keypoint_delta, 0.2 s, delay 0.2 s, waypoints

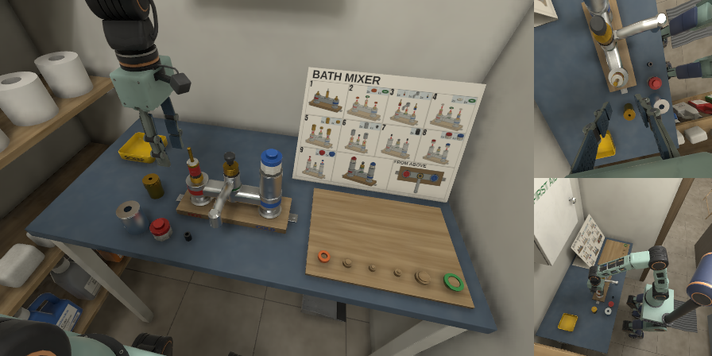R -209 353 434, 0 100 0, -21 0 -98, 52. Base. Camera 528, 1 71 70, 100 -2 0

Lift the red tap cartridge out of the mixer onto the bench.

R546504490501500500501500500 B500500500
